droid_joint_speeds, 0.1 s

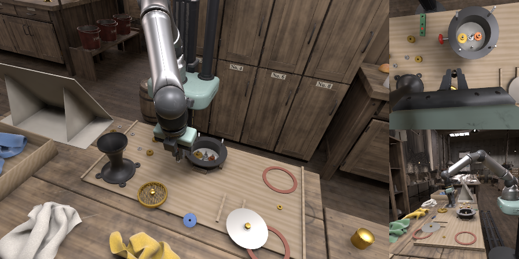R joints -13 46 20 78 -8 72 32, 542 263 107, -25 0 -97, -1 100 0, 13. Torso joints 537. Camera 1011 461 610, -74 -24 -62, -36 93 6

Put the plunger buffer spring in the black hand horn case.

[-0.33, -0.19, 0.04, 0.33, 0.06, -0.21, 0.42, 1.00, 0.000]
